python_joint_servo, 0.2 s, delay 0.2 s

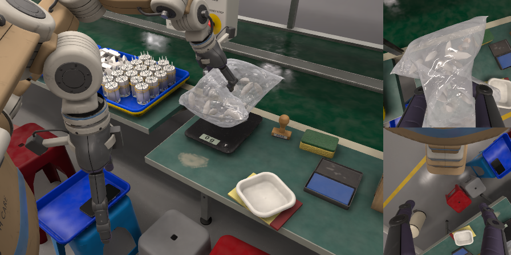R joints 148 -14 -91 80 -84 52 96, 283 24 972, 0 0 -100, 0 100 0, 126, tips 0 -74 146, 0 74 147. L joints 139 28 -132 73 -69 17 -112, 577 392 939, 43 17 -89, 46 -89 6, 0, tips 0 16 144, 0 0 144. Torso joints 312. Camera 368 -356 1387, 12 79 -61, 99 -16 -2
right.servo_j([2.590, -0.243, -1.593, 1.392, -1.467, 0.915, 1.674])
right.gripper.move(0.126)
right.move_thumb(0.000, -0.074, 0.146)
right.move_index(0.000, 0.074, 0.147)
left.servo_j([2.434, 0.496, -2.308, 1.267, -1.203, 0.305, -1.955])
left.gripper.move(0.000)
left.move_thumb(0.000, 0.016, 0.144)
left.move_index(0.000, 0.000, 0.144)
torso.move(0.312)

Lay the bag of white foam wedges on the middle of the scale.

right.servo_j([2.590, -0.241, -1.592, 1.393, -1.468, 0.915, 1.674])
left.servo_j([2.246, 0.611, -2.234, 1.264, -1.160, 0.066, -2.023])
left.move_thumb(0.000, -0.003, 0.135)
left.move_index(0.000, 0.026, 0.126)
